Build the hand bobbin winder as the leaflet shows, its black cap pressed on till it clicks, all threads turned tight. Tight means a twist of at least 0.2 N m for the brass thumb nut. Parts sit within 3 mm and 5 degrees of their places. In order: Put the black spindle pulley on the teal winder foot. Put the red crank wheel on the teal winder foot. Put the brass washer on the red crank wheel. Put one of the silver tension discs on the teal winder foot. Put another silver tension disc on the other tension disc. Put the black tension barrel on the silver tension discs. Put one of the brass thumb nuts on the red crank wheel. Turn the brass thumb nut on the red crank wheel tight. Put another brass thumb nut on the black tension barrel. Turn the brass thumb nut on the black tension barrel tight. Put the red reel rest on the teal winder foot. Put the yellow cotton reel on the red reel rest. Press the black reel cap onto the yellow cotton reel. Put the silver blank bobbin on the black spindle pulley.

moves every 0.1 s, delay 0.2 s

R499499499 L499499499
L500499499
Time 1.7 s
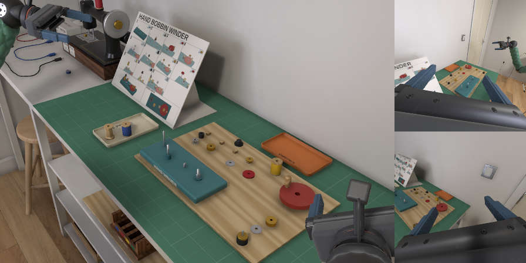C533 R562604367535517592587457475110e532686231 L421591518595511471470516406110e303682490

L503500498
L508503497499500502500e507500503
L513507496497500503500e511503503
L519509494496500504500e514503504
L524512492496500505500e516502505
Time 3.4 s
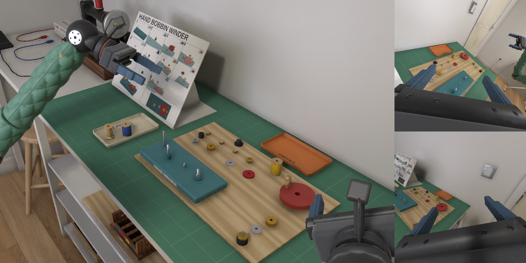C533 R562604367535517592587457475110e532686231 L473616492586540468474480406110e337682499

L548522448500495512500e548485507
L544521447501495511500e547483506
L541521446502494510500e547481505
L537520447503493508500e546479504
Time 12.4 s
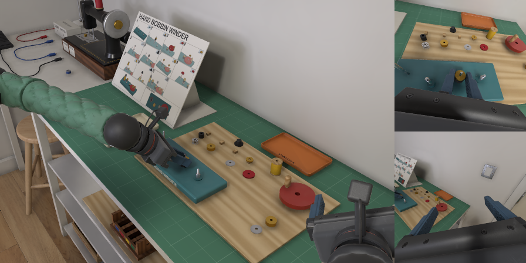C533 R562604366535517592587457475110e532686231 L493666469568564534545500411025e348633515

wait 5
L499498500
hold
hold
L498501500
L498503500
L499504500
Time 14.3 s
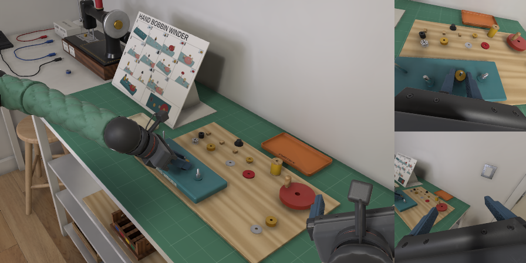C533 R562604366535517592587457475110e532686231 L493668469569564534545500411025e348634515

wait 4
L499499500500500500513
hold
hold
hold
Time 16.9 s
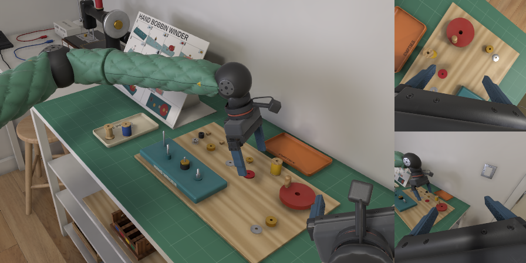C533 R562604366535517592587457475110e533686231 L537655452524596484445500417110e403613506

L540507484511525509500e563488458
L536507486510521507500e557493459
L530508489508516505500
L521506493506511502500
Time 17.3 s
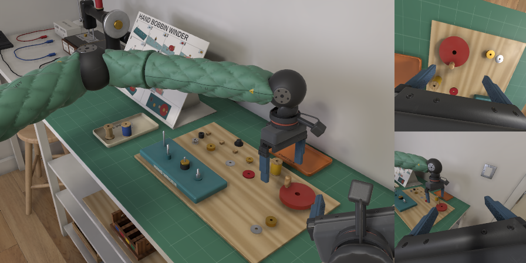C533 R562604366535517592587457475110e532686231 L555657445504600492417499444110e429607491

L514505495504507501500
L506502498502503500500
L501499499501501499500
hold
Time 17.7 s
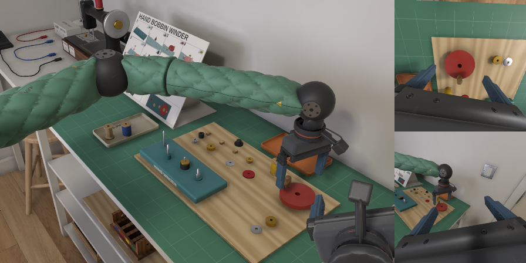C533 R562604366535517592587457475110e533686231 L564660441499600499410499456110e442606480

hold
L499508500
L500518500
L499525500
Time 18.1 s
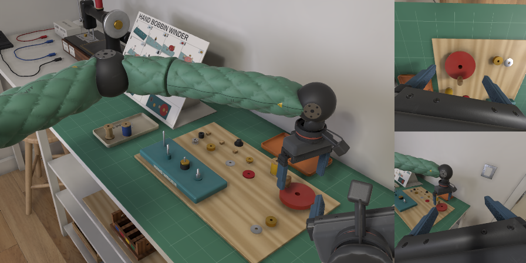C533 R562604366535517592587457475110e533686231 L564660441500600500410500457110e443606479

L499525500
L498520500
L498514500
L498507500
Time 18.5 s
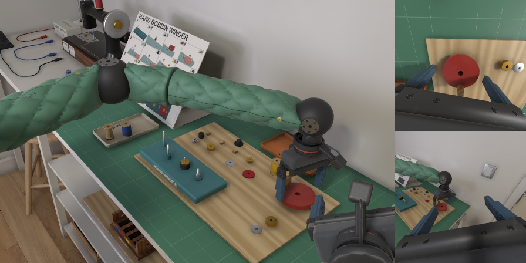C533 R562604366535517592587457475110e533686231 L564671441500600500410500457110e443611479

hold
hold
L499498500500500500468
hold
hold
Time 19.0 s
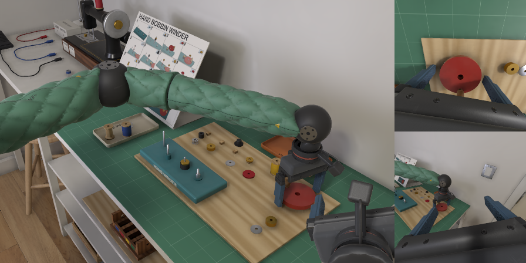C533 R562604366535517592587457475110e532686231 L564674441500600500410500456110e443613480

hold
hold
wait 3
L494491501500493500500
L488484502500485500500
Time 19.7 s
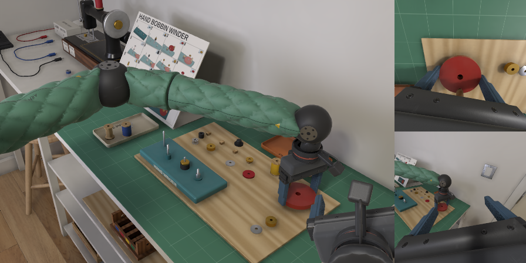C533 R562604366535517592587457475110e533686231 L564674441500600500410500456088e443613480

L483478504500477500500
L480477503500473500500
L479477505500469500500
L479479505500469500500
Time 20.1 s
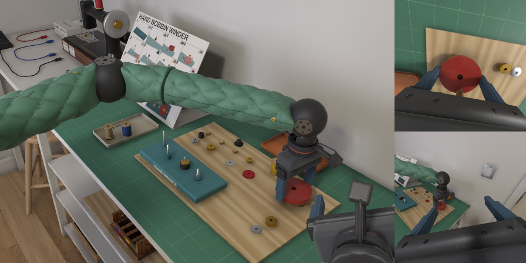C533 R562604366535517592587457475110e533686231 L560670442500600500420500440088e440610482

L479483505500468500500
L479485504500468500500
L479486505500468500500
L479487504500469500500
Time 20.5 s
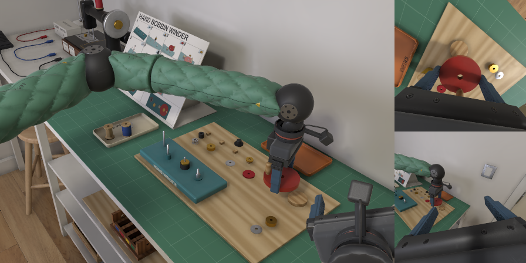C533 R562604366535517592587457475110e532686231 L552662444500600500455500411088e432605488

L478489505500468501500
L478491504500467501500e488495507
L478493505500468500500e486495508
L478494505500468500500e486497508
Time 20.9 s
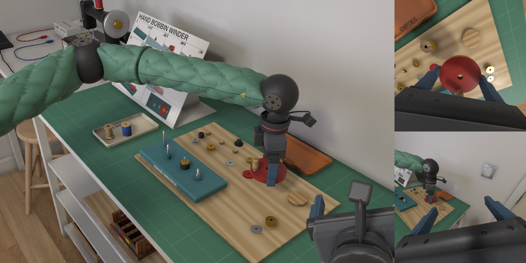C533 R562604366535517592587457475110e532686231 L543657446500600500500500400088e425602493

L478496505500468500500e486499508
L478497504500468500500e487498507
L478498505500468500500e487499507
L478498505499469500500e486498507
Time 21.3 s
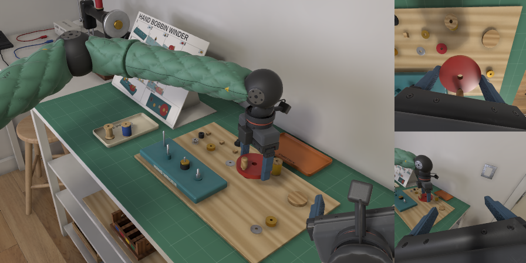C533 R562604366535517592587457475110e532686231 L535656448500600500546500411088e418599497

L477498505499468500500e486499507
L477499505500468500500
L476500505500468501500
L476501505500468501500
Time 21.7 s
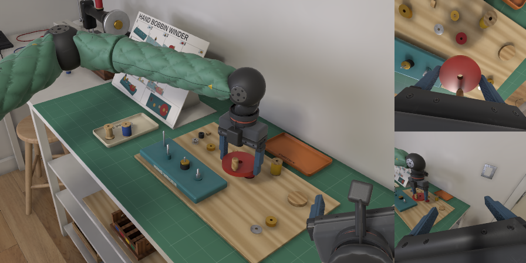C533 R562604366535517592587457475110e532686231 L526656451500600500581500442088e409597501

L475502506500468500500
L475503506500469500500
L473504506500468500500
L474504506500470500500
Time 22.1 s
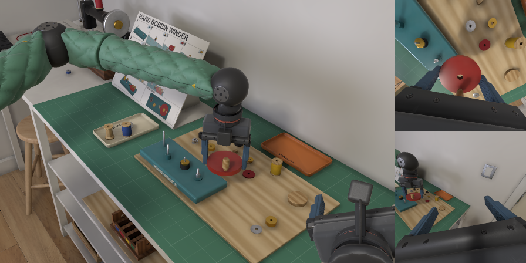C533 R562604366535517592587457475110e532686231 L516657453500600500599500484088e401597505

L476505505500475500500e483502506
L479505505499479500500e485502505
L484504503500485500500e491502503
L487503502500490500500e494503502
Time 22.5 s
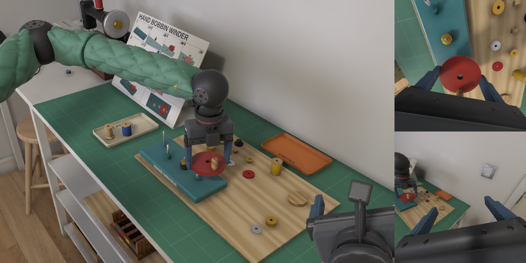C533 R562604366535517592587457475110e532686231 L506660456500600500596500527088e391596508

L492501501500494500500
hold
hold
hold
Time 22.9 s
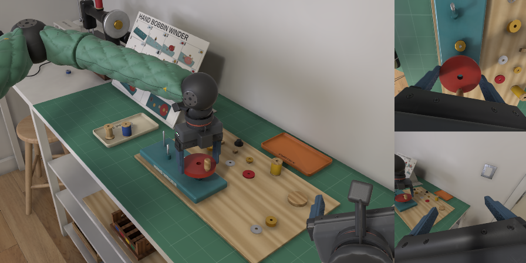C533 R562604366535517592587457475110e532686231 L501662457500600500590500543088e386597510

hold
L498498501
L497500502
L497502501
L498503500
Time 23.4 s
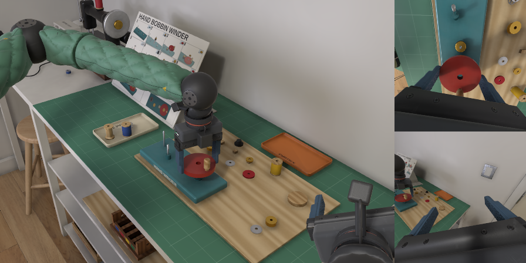C533 R562604366535517592587457475110e532686231 L501662457500600500590500543088e386597510

L499503500
L499504500
L499504500
L499504500
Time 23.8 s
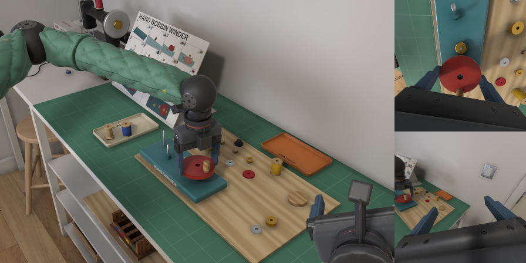C533 R562604366535517592587457475110e532686231 L500664457500600500590500543088e386598510

L499504500
hold
hold
hold
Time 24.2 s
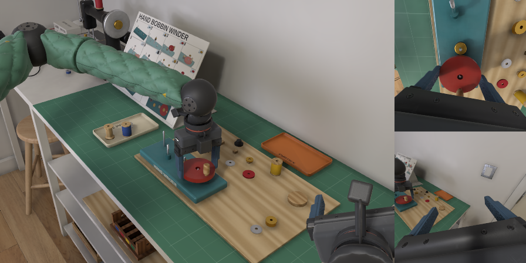C533 R562604366535517592587457475110e532686231 L500666457500600500590500543088e386599510

hold
L499499500
hold
L498500500
L498501500
L499502499
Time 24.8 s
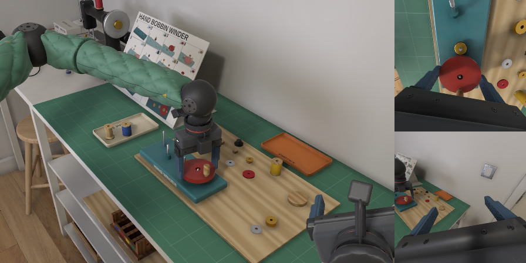C533 R562604366535517592587457475110e532686231 L501667457500600500590500543088e386599510

L499503499
L499503500
L499503501
L499502500
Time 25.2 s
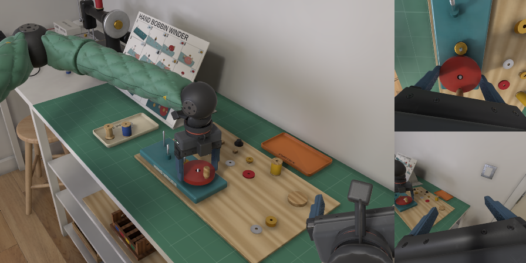C533 R562604366535517592587457475110e532686231 L500668457500600500590500543088e387600510

L498503500
L498502500
hold
L499499500
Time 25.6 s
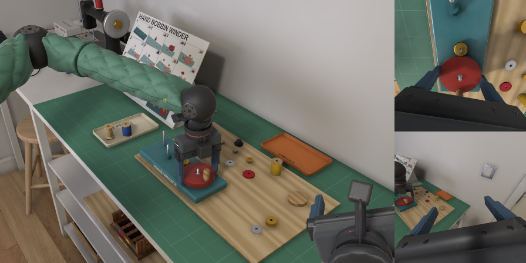C533 R562604366535517592587457475110e532686231 L500670457500600500590500543088e386601510

hold
hold
L499499500500500500522
hold
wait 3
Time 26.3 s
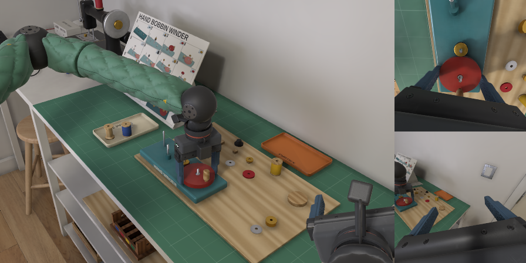C533 R562604366535517592587457475110e532686231 L500671457500600500590500543088e387601510

hold
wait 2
L501488501502503501500
L504478504504508502500
L511473508508515503500
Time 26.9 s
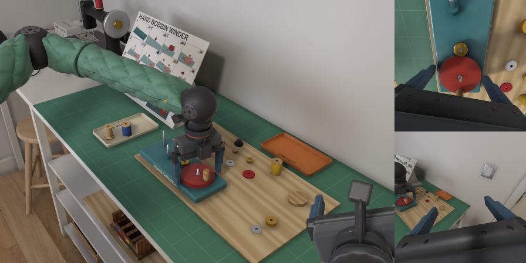C533 R562604366535517592587457475110e532686231 L500671457500600500590500543110e387601510

L517477512511522503486e525479489
L522481515514526503500
L523487516515527502471
L523492516515527500500
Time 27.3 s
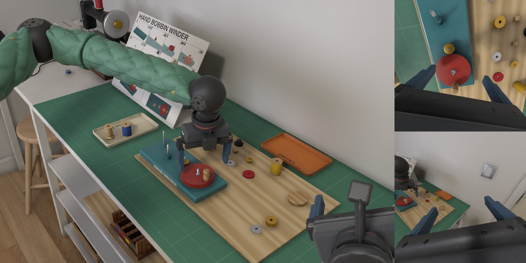C533 R562604366535517592587457475110e532686230 L505662460497599511597500524110e393594507

L522495515515527498485
L521497515515527497500
L521498514515527495485e506495496
L521500514515527494500e501498499
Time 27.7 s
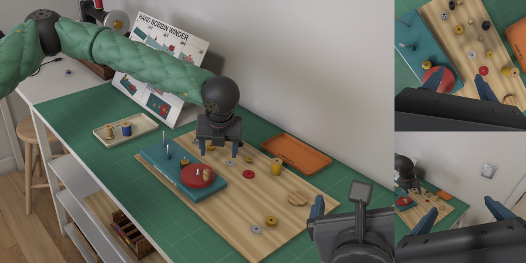C533 R562604366535517592587457475110e532686231 L516658467505595532599500484066e400588504

L521501514514528492485e496503502
L521504513513528491500e492507505
L521506514512528490500
L519509513510526489500
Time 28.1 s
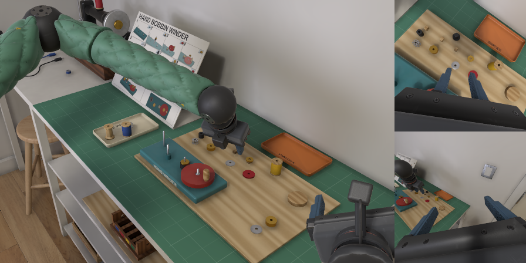C533 R562604366535517592587457475110e532686231 L525658473527585545585501447036e399586503

L518512513509525488500
L516513511507522489500e486523509
L514513509505519491500e489521507
L510511506503514493500e493518505
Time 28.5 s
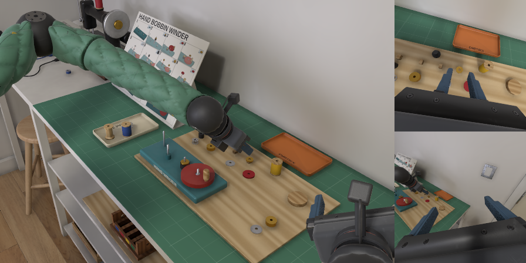C533 R562604366535517592587457475110e532686231 L534662478555572541559501419036e392591507

L506509505502509494500
L503504502500505496500
hold
L499498500
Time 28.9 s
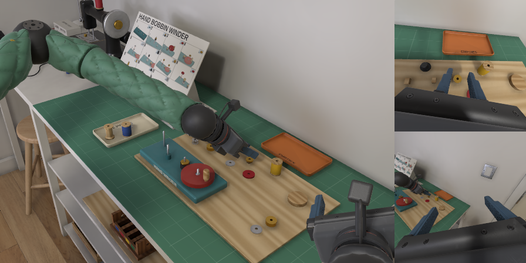C533 R562604366535517592587457475110e532686230 L539667482570564532541501409036e388598510

L498499500500500500500
hold
L499504501
L500509501
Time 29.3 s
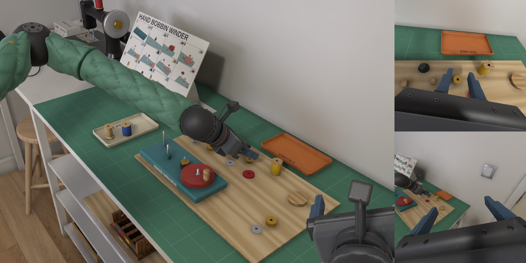C533 R562604366535517592587457475110e532686231 L540668482571563530539500408036e387599510

L500510501
L500508500
L499504500
L499501500
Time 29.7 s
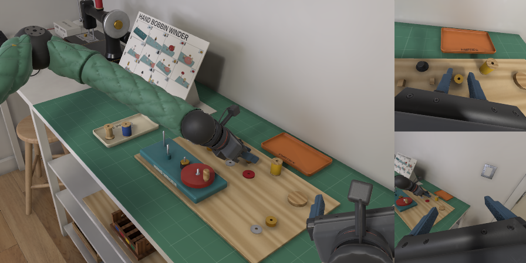C533 R562604366535517592587457475110e532686231 L540672482571563530539500408036e388601510

hold
L499499500500500500474
hold
hold
hold
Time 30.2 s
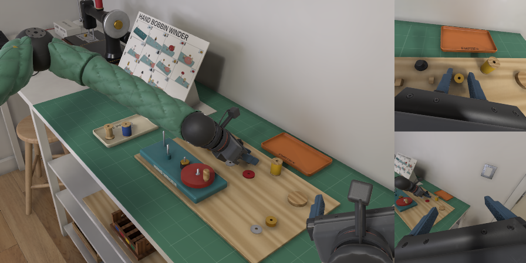C533 R562604366535517592587457475110e532686231 L540673482571563530539500408036e388602510

hold
hold
L498486500e504492498
L497474499e500483498
L491463494500501500500e496479498
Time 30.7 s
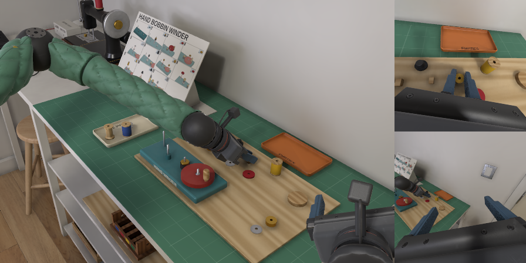C533 R562604366535517592587457475110e532686231 L540673482571563530539500408020e388602510

L483464488500503500500e488481500
L470473481500509500500e474486504
L461488474500514500500e466493506
L458498473500517500500e461498507
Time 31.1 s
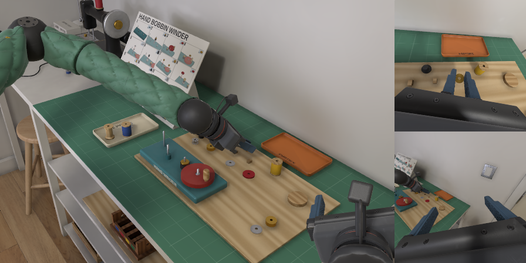C533 R562604366535517592587457475110e532686231 L537661480572563529538500407020e384594510

L459499472500519500500e463497505
L460500472499519500500e465495503
L461499473499517500500e469494501
L464501476499513500500e473497501
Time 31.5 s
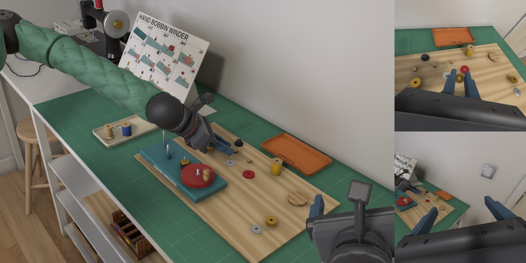C533 R562604366535517592587457475110e532686231 L520658469577563513516501401020e367591513

L471502480500509500500e480499501
L479505486500505500500
L487507492
L493505496
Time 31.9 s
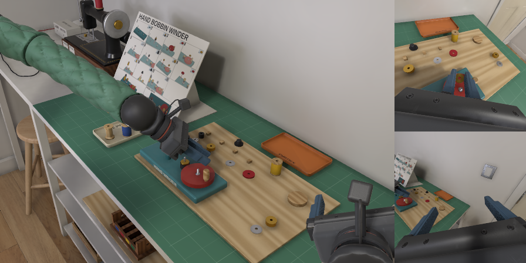C533 R562604366535517592587457475110e532686230 L506658459578563498497500400020e354589514

hold
hold
hold
hold
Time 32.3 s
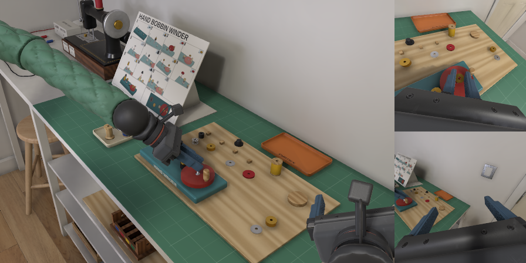C533 R562604366535517592587457475110e532686231 L503660457578563496495500400020e352592514

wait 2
L499499500
L499501500
L499503500
L499504500
L499504500
L499504500
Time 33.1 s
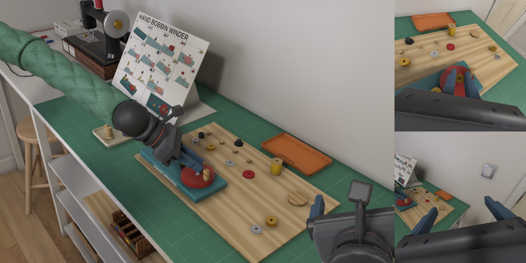C533 R562604366535517592587457475110e532686231 L503662457578563496495500400020e352592514

L499504500
L499504499
L498504499
L498504500
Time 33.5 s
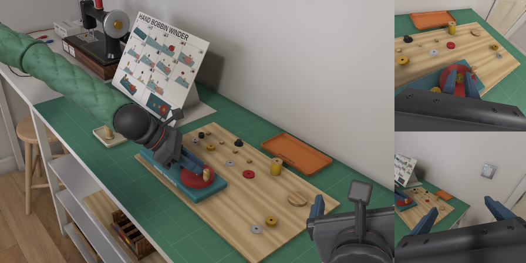C533 R562604366535517592587457475110e532686231 L503664457578563496495500400020e352594514

L499503500e505499500
L499501500e505498500
Le504498500
hold
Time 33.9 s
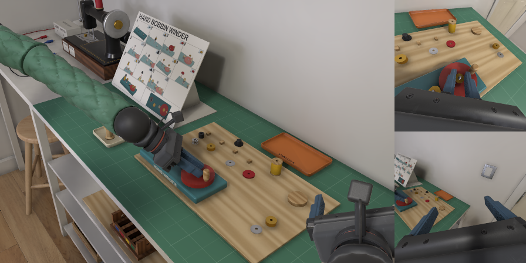C533 R562604366535517592587457475110e532686231 L503666457578563496495500400020e353595515

hold
L499499500500501501514
hold
L499499500500500500500
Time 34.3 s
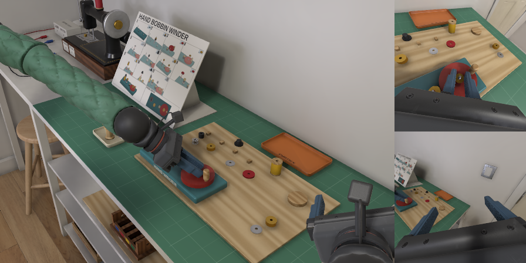C533 R562604366535517592587457475110e532686231 L503666457578563496495500400020e353595515

hold
hold
hold
hold
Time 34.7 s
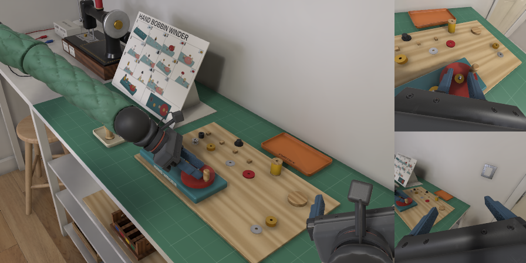C533 R562604366535517592587457475110e532686231 L503666457578563496494500400034e353594514

hold
L499489504
L501481511500499500503
L504481525500497500503
L508489537500495500506e500490498
L518495541500493500500e511495499
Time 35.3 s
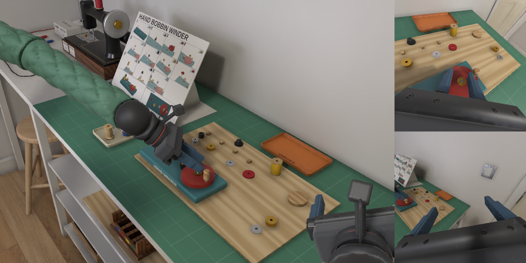C533 R562604366535517592587457475110e532686231 L504661460578563497495500400035e352592514

L529498538500491500500e526499499
L536505527500490501500e538507500
L536511515500491501500e542512500
L529517508500493500500e537517500
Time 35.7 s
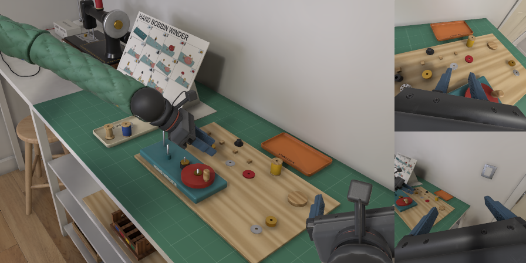C533 R562604366535517592587457475110e532686230 L513660476577563505506500400040e355589513

L519520505500494499503e529520500
L509518503
L505514501
L502506500501499500500
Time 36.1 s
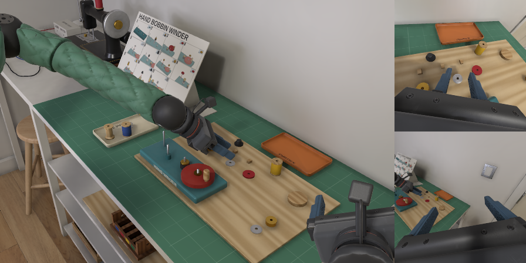C533 R562604367535517592587457475110e532686231 L525668480576564512516500401042e368594513

hold
hold
L498499500
hold
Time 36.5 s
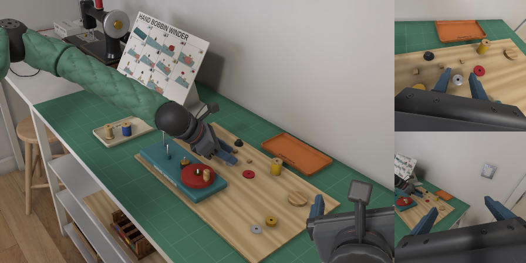C533 R562604366535517592587457475110e532686230 L526670480576564513517500401043e370597513

hold
hold
L500503500
L501508500
L501510500
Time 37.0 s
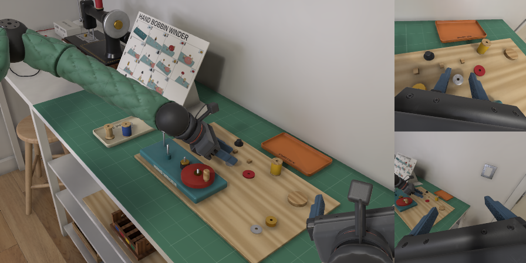C533 R562604366535517592587457475110e532686230 L526670480576564513517500401043e370598513

L500508500
L499504500
L498501500
Le505498499
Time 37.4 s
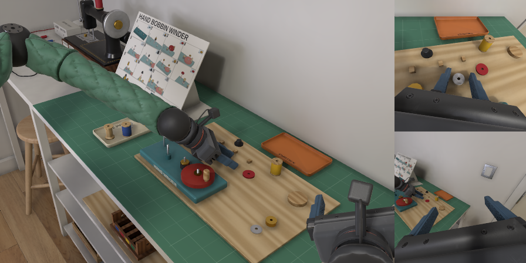C533 R562604366535517592587457475110e532686231 L526675480576564513517500401043e371601514

hold
hold
L499500500499500500473
hold
